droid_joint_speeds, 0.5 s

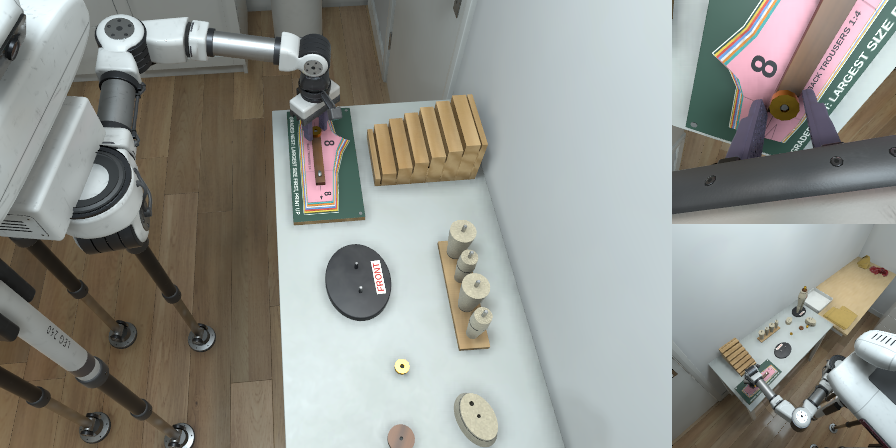R joints -106 98 96 103 84 83 44, 529 409 55, -1 1 -100, -65 -76 0, 37. Torso joints 614. Base. Camera 639 -430 1010, -4 52 -85, 100 8 1

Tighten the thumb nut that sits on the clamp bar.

[0.01, 0.09, 0.07, -0.01, -0.09, -0.09, -2.11, 0.67, 0.000, 0.000, 0.000, 0.000]
